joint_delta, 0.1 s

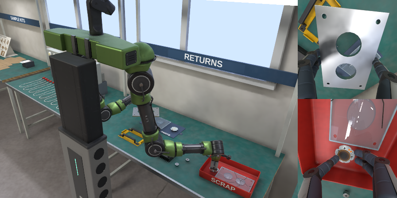R joints 45 4 84 43 -71 108, 457 -479 808, 9 4 -100, -94 -32 -10, 36, tips 0 -29 146, 12 25 146, -12 25 147. L joints -16 8 102 -32 -85 -129, 544 149 932, 0 -1 -100, 77 64 -1, 121, tips 0 69 146, 12 -69 147, -12 -69 147. Torso joints 698. Base. Camera -677 -916 1862, 68 58 -45, 65 -76 0

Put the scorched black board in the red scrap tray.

R493501504471495516502t500500500i500502500m500502500 L500500500500500500485t500476504i500523504m500520504
